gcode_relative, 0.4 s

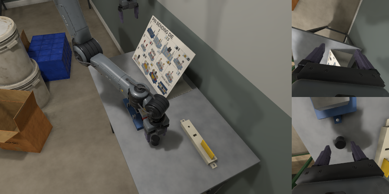R 380 -523 62, 0 0 -100, 90 44 0, 64. L 220 220 213, 0 0 -100, 84 54 0, 94. Base. Camera 349 -947 818, -2 65 -76, 100 2 -1

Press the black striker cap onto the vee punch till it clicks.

T1 G91 G1 X-0.1 Y-0.1 Z-16.0
